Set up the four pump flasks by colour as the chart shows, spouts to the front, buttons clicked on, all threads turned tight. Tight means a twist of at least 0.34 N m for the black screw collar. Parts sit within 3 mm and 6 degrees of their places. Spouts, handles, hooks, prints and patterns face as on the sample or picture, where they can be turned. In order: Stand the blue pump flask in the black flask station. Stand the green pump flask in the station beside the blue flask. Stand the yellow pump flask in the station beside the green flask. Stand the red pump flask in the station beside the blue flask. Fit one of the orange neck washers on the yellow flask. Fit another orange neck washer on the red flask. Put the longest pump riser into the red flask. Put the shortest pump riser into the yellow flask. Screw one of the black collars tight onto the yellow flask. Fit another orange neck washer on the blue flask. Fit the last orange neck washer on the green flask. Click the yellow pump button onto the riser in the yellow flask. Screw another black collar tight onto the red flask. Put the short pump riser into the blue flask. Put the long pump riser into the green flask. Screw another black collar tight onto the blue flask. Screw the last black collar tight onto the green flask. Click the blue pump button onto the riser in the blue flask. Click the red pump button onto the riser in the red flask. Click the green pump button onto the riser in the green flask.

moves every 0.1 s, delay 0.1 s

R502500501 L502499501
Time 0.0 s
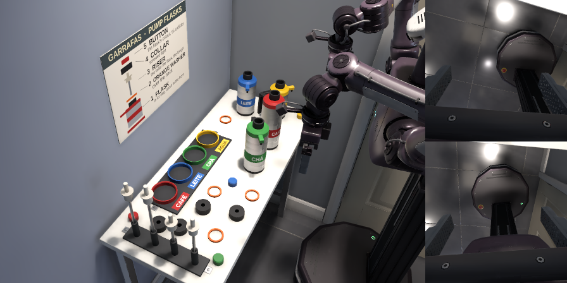C542 R595671505500600500532500595110e656605559 L566687441500600500532500595110e625618391

R502498501 L501498501
R501495501e499495499 L501495501e499495501
R501490500e498490500 L502490500e499490500
R502486500e498486500 L502485500e499486500
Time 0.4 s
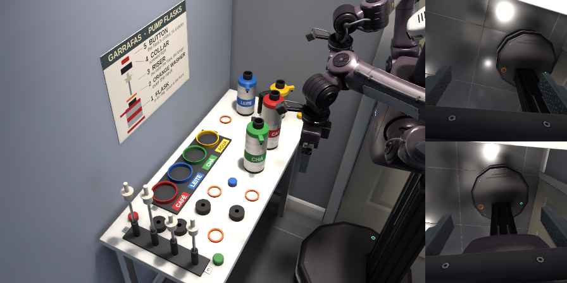C542 R594670505500600500532500595110e656604559 L566685441500600500532500595110e625617391

R502482501e499483500 L502482501e499482501
R502478501e501480499 L501478501e499479502
R502474501e502478497 L501474501e500477503
R501476501e501479497 L502475501e500478502
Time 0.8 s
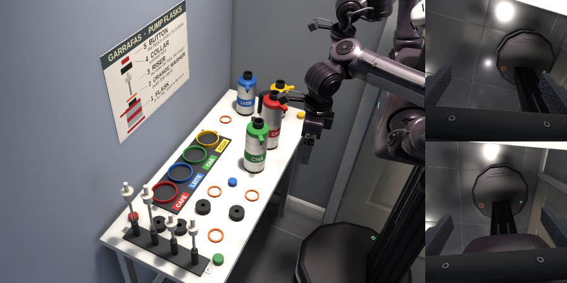C542 R595661505500600500532500595110e656597558 L566677441500600500532500595110e626609391

R501478501e500479498 L502477501e500479502
R502479501e500480499 L501479500e499479501
R502480501e498480500 L501480500e498480500
R501480501e498480500 L502480501e498480500
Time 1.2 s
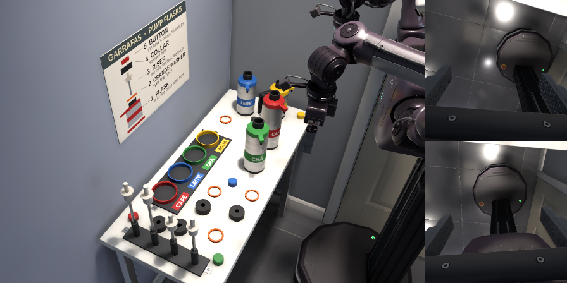C542 R595651505500600500532500595110e657587558 L566667441500600500532500595110e626600392

R501479501e499480499 L502479501e499479501
R502480501e499480500 L502480501e499480500
R502480500e499480500 L502479501e499480501
R502480500e499480500 L502479501e499480501
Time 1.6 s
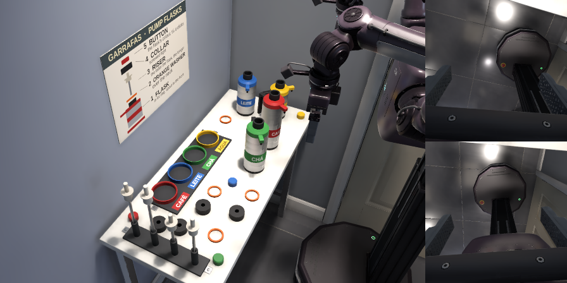C542 R594642505500600500532500595110e657578558 L566658441500600500532500595110e626591392

R502479501e500480499 L501478501e499479501
R502480501e499480500 L501480501e498480500
R502479501e499480499 L502479501e499479501
R502480501e498480500 L502480500e499480500
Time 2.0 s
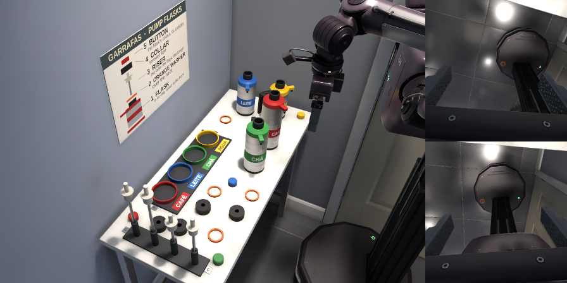C542 R595633505500600500532500595110e657569558 L566649441500600500532500595110e626582392

R502480501e499480500 L502480500e499480500
R501480501e499480499 L502479501e498480501
R501480501e499480499 L502479501e498480501
R502480501e499480500 L502480501e498480501
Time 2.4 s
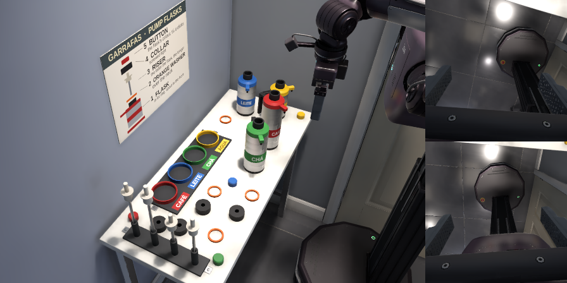C542 R594625505500600500532500595110e657561558 L566641441500600500532500595110e626573392

R502480501e499480500 L502480501e499479501
R502480501e498480500 L501480501e499479501
R502479501e499480499 L501479501e499479501
R502479500e499480499 L502479501e498480501
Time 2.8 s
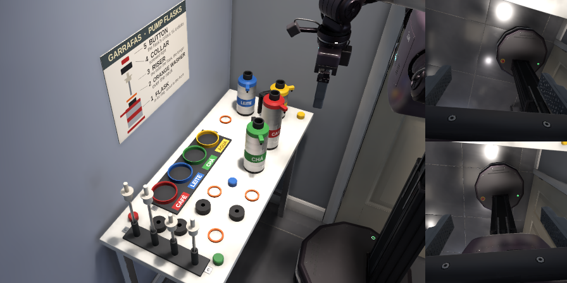C542 R594616505500600500532500595110e657552558 L566631441500600500532500595110e626564392

R502481500e498480500 L502480501e498481500
R502484501e496481502 L502484500e497482498
R502488501e496484503 L502488500e497485498
R501493501e497491502 L502492501e497491500
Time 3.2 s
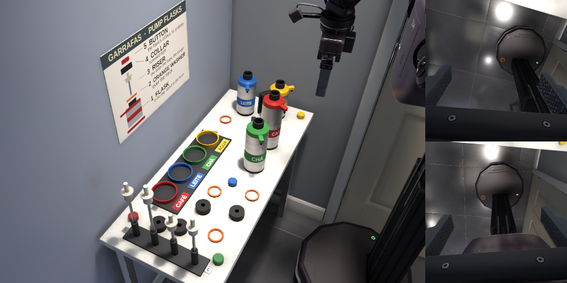C542 R595608505500600500532500595110e656543558 L566624441500600500532500595110e626555391

hold
hold
hold
hold
R503499501
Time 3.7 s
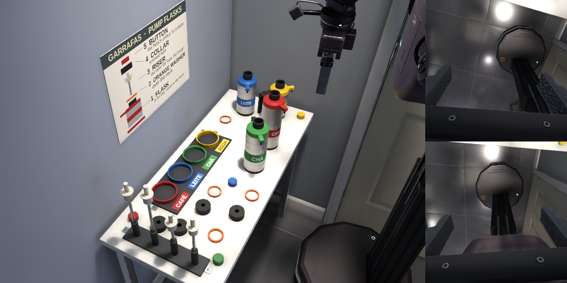C542 R594607505500600500532500595110e656541559 L566623441500600500532500595110e625553391

B502502499
B506508498
B512516496
B517524494
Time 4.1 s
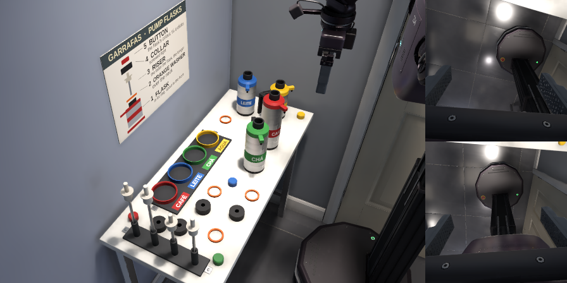C542 R594607505500600500532500595110e655541558 L566622441500600500532500595110e624553390

B522530491
B527536490
B532541489
L500500499 B535546487
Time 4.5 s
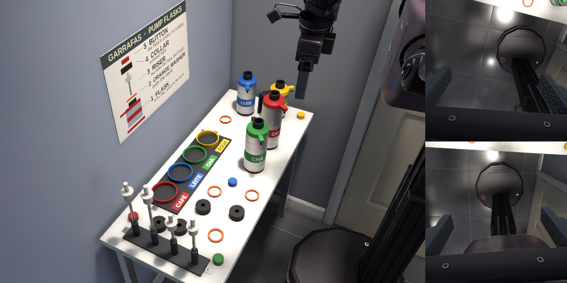C542 R581607498500600500534500594110e643541549 L551622434500600500534500594110e608553383

B537549486
B539551485
B540553485
B541554485
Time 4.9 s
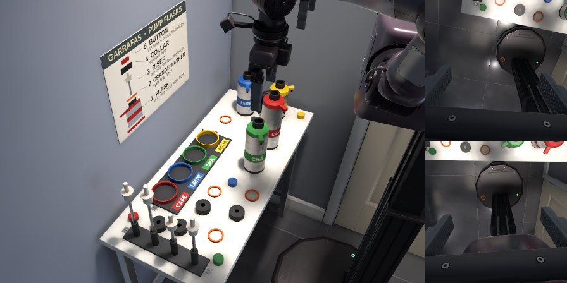C542 R559607486500600500538500592110e624541535 L526623424500600500538500592110e581553370

B541554485
B540552485
B537550486
B535547487
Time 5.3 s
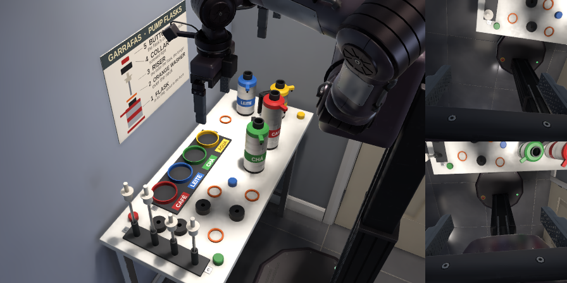C542 R534607474500600500542500591110e601541521 L498623413500600500542499591110e551553358

B532542488
B528537490
B524532491
B519525493
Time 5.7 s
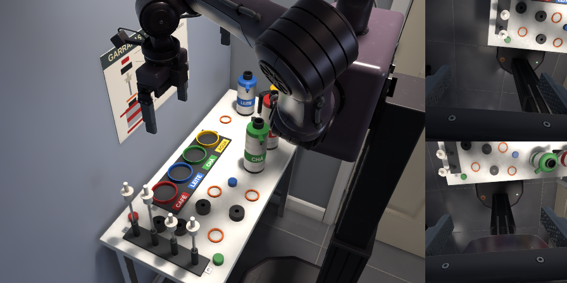C542 R514607466500600500546500589110e584541510 L476623406501600500546499589110e527553348

B513518495
B508511497
hold
hold
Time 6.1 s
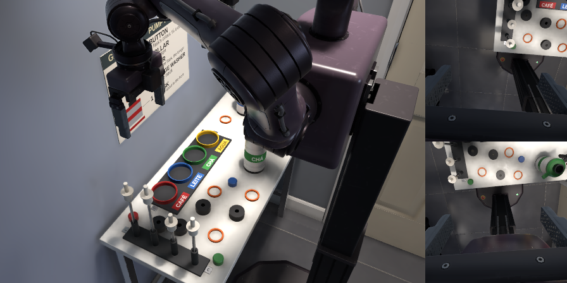C542 R504607462501600500547500588110e575541506 L466623403501600500547499588110e516553345

hold
hold
hold
hold
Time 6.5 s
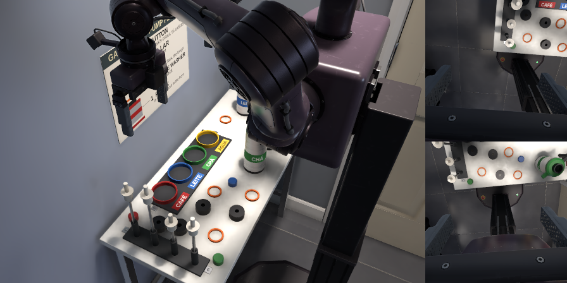C542 R506607463500600500547500588110e575541505 L467622404500600500547500588110e516553345

hold
hold
hold
hold
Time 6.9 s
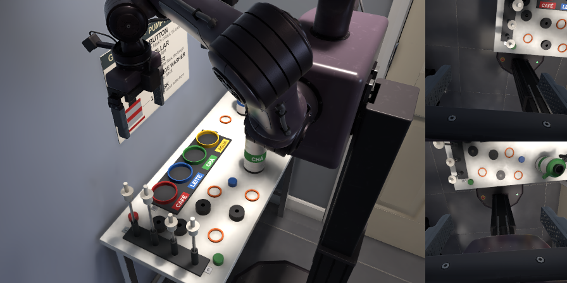C542 R504607462501600500547500588110e575541505 L466623403501600500547499588110e516553345

R505505509500503500460 L503499501
R505513517500506500460
R506522528500510500460
R507528537500514500500
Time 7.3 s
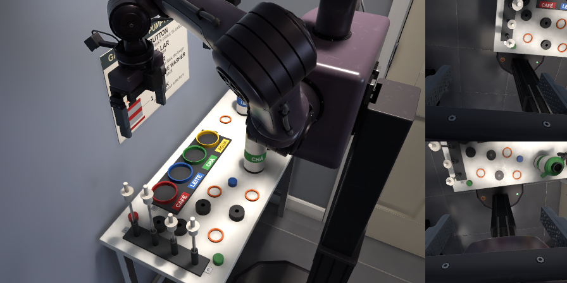C542 R506610466500600500551500586110e575542509 L466622403500600500547500588110e516553345

R509530541500515501500
R511530541500515501465
R511531541500516500500
R510531540500516500500
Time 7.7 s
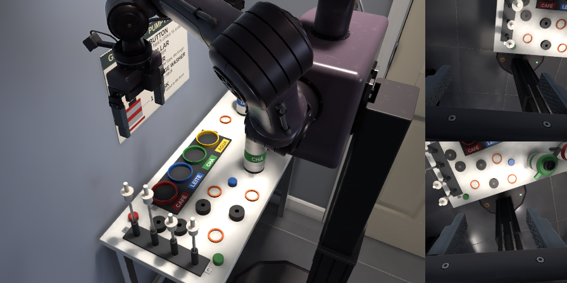C542 R509623483500600500569500573070e577548523 L466623404500600500547500588110e516553345

R509531539500516500500
R508531539501517500500e503522528
R507531540501517500500e502524527
R507531540500516500500
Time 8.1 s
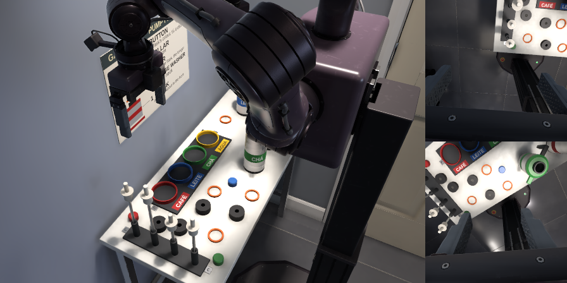C542 R512637501500600500585500553061e580556536 L466623404500600500547500588110e516554345

R508531540500516500500
R508530540501516500500
R507530539501516501500
R506531539501516501500
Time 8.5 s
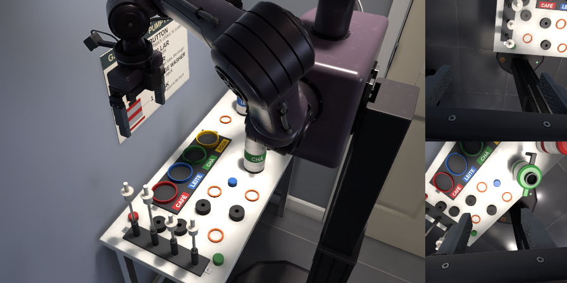C542 R514649516500600499594500533061e584566546 L466623404500600500547500588110e516554345

R506531539501517500500e506517512
R506530540500517500500e505518511
R507530540500516500500e507526515
R509530540501516500500e507528514
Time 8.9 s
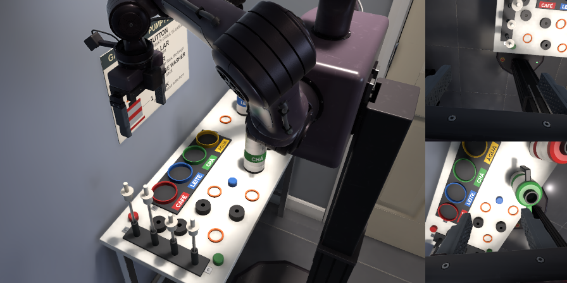C542 R517665536500600499600500505061e587575552 L466622404500600500547500588110e516553345

R510530540501517500500e508527512
R510529539501517501500e508528510
R511529539500517500500e508529509
R512528539500517500500e507526507
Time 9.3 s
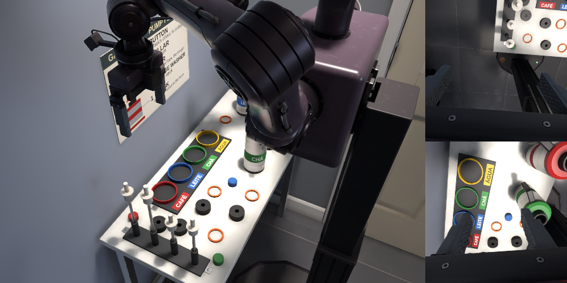C542 R520677552500600499598500483061e592588558 L466622404500600500547500588110e516553344

R513527539501517500500e506522505
R513527539501517500500e504520504
R514528539501516500500e502521504
R514527539501515501500e500519503
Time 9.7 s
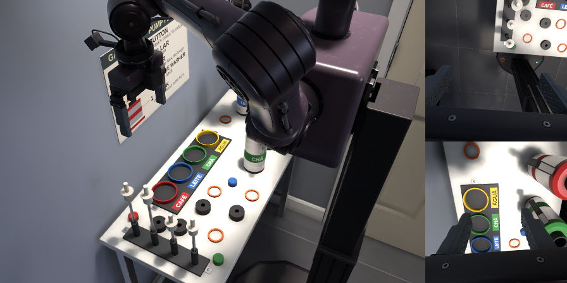C542 R526692572500600499589499455061e595599560 L466623404500600500547500588110e516554345

R515527539500515501500e497514502
R515527539500515500500e494513502
R515526539501515500500
R515526538501514500500
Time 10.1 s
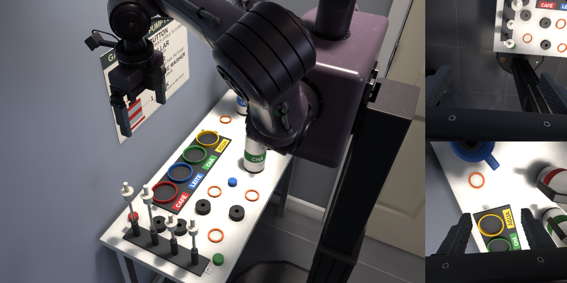C542 R532703588500600499578500437061e594606561 L467623404500600500547500588110e516554345

R515526538501513500500e482516503
R515525536501513500500e480518502
R512520527500511500500e479514501
R507512518501507501500e483509500
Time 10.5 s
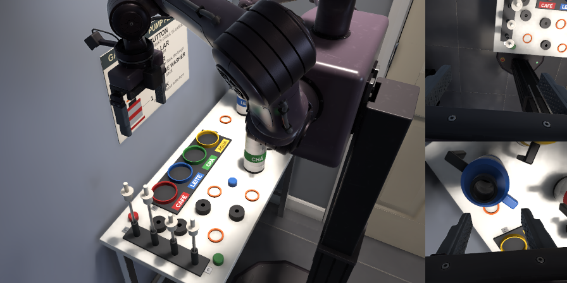C542 R539717608500600499561499420061e587613562 L466622404500600500547500588110e516553345

R504505509e492504500
R502501501501501500500
hold
hold
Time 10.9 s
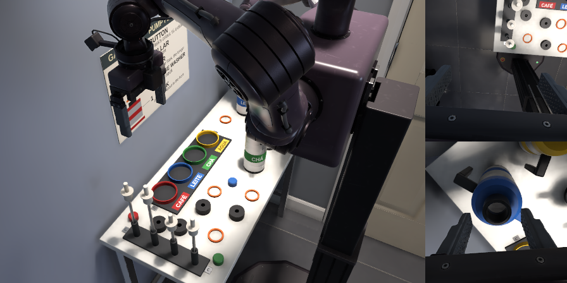C542 R541721613500600500555500417061e584615562 L466623404500600500547500588110e516554344

hold
hold
R500498498
hold
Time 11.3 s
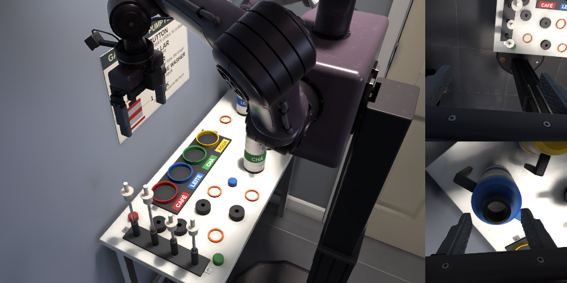C542 R541720613500600500555500417061e583615562 L466622404500600500547500588110e516554345

R501498497
hold
hold
hold
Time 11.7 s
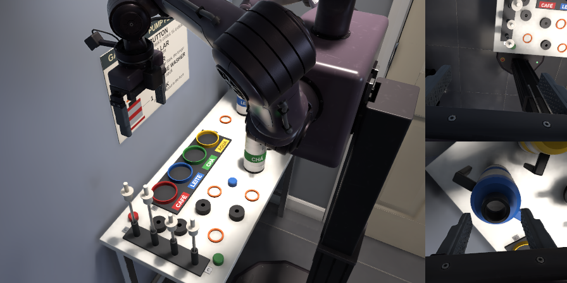C542 R541720613500600500555500417061e584615562 L466622404500600500547500588110e516554345

R500506498
R500513498
R500517498
R500518498
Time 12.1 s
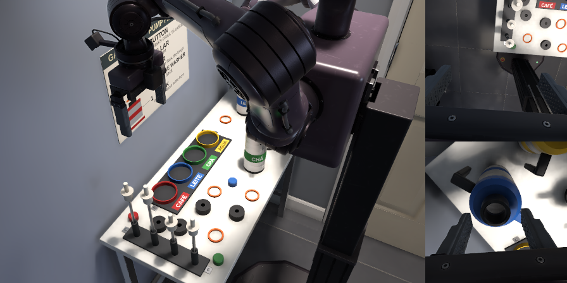C542 R541723613500600500555500416061e583616562 L467622404500600500547500588110e516554345

R501516498
R500511498
R500505499
hold
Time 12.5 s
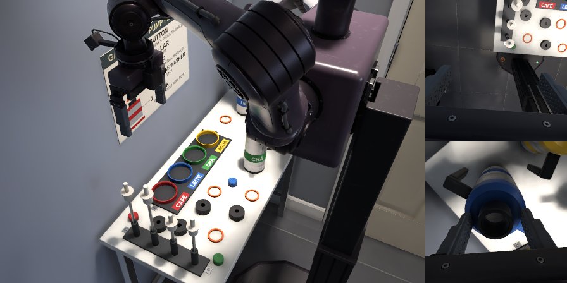C542 R541730613500600500555500417061e579620562 L466622404500600500547500588110e516554345

R501498498
R501498498500500500460
R501498498500500500460
R500499498500500500460
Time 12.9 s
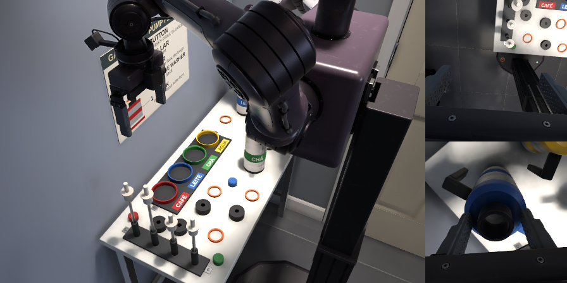C542 R541731613500600500555500417061e579620561 L467622404500600500547500588110e516554345

hold
R501498499500500500460
R501498499500500500460
R501497498500500500490
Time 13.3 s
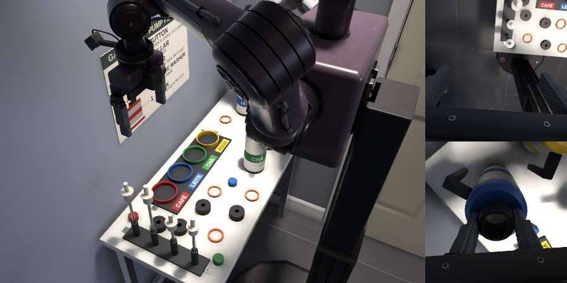C542 R540731613500600500555500417041e579620561 L466622404500600500547500588110e516554345

R500490498500500500490
R499482496500500500490
R492480487501498501500
R486481475501496501500
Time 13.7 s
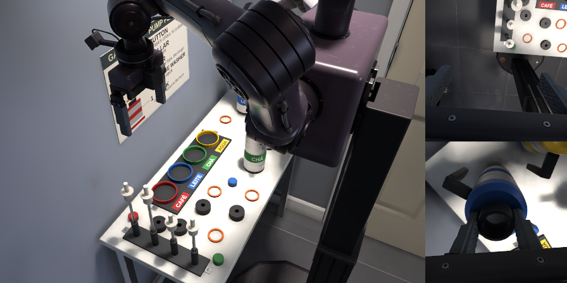C542 R540729613500600499555499417041e580619562 L466622405500600500547500588110e516554344

R479483464500494500500
R474487458499494500500
R471490456499494501500
R471491456500493501500
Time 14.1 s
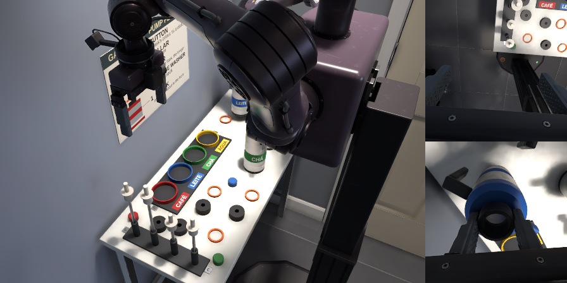C542 R533723601500600500561500420041e585614562 L467622404500600500547500588110e516554344

R472491456500493500500
R472491456499492500500
R471492456500490500500
R471493456500489500500e475495498
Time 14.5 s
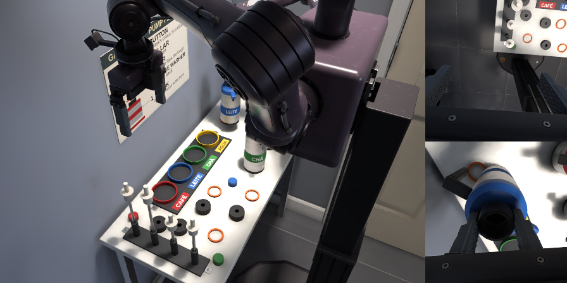C542 R519720580500600500570500429041e581613562 L466622404500600500547500588110e516554344

R470494456499488501500
R470494456499487501500
R471496456500485500500
R471495456500483500500
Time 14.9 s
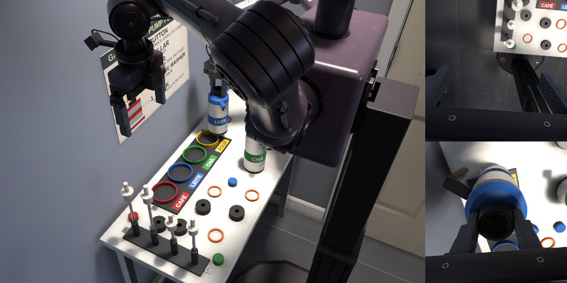C542 R506718561500600499582500443041e571612561 L466623404500600500547500588110e516553344

R471496457500483501500
R471496457500484501500
R472496456500484500500
R472497456500485500500
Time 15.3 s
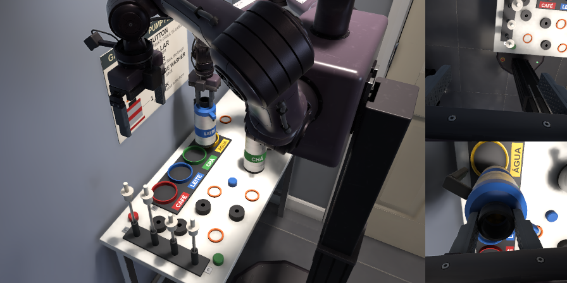C542 R492718542500600500594500465041e557612556 L466623404500600500547500588110e516553344

R473499457500487501500e462501478 Le497499504
R473500456500488501500
R473500457500488500500
R475501459500489500500
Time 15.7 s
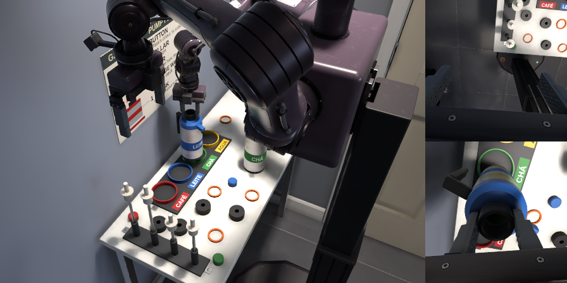C542 R481718526500600500599500483041e541613547 L466623404500600500547500588110e516554344

R481500468500492501500
R488499478500495501500
R495499490
R500498498500499500500
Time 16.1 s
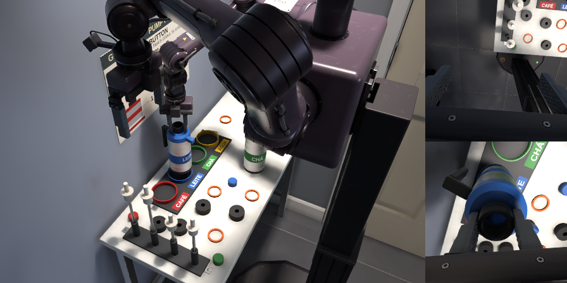C542 R470720508500600500600500499041e530615537 L466623403500600500547500588110e516554344

hold
hold
hold
hold
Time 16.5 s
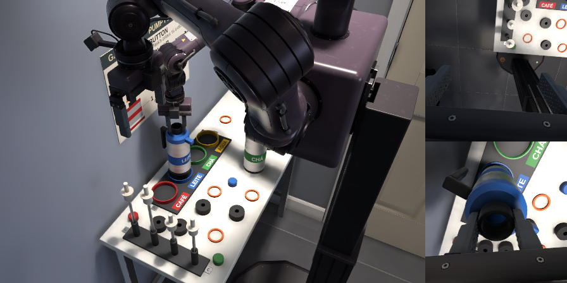C542 R470720508500600500600500500041e529615537 L466623404500600500547500588110e516554344

R502497500
hold
hold
R502505501
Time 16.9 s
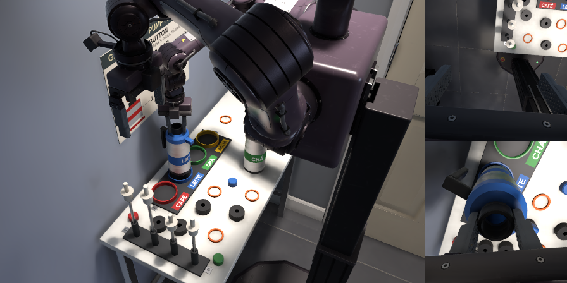C542 R470720508500600500600500500041e529615537 L466623404500600500547500588110e516554344

R501513502500501500500
R501515501
R501512500
R503510500
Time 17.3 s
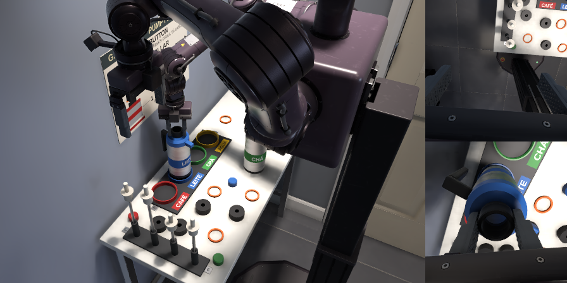C542 R470725508500600500600500499041e528618535 L466623404500600500547500588110e516554344

R502509501501499501500
R502504501501494500500
R502501501501489500500
R502501502501491500500
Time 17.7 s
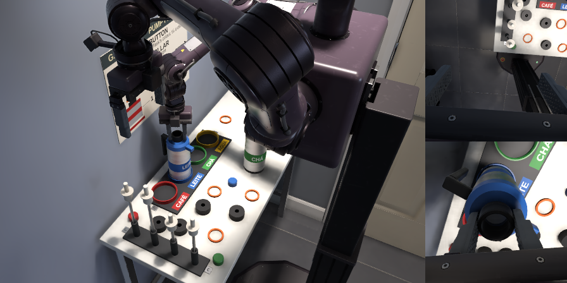C542 R470729508500600500600500503041e528620534 L466623403500600500547500588110e516554344

hold
hold
hold
R502502502500500501515
